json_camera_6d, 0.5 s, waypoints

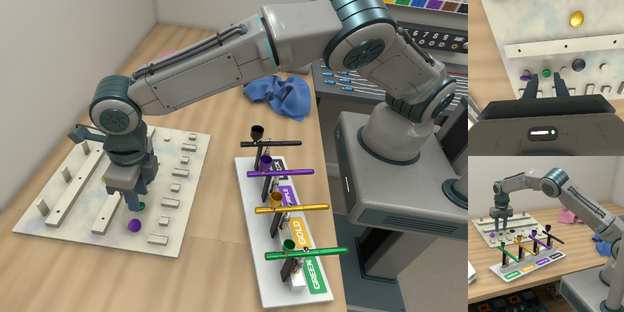R -193 83 601, -9 71 70, 12 -69 72, 32. Base. Camera 1341, 9 -71 -70
{"arm": {"position": [-0.193, 0.083, 0.601], "rotation": [-0.988, -0.150, 0.018, 0.118, -0.688, 0.716], "gripper": 0.032}, "base": [0.000, 0.000, 0.000]}

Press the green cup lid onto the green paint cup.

{"arm": {"position": [-0.195, 0.098, 0.617], "rotation": [-0.988, -0.150, 0.018, 0.118, -0.688, 0.716], "gripper": 0.032}, "base": [0.000, 0.000, 0.001]}
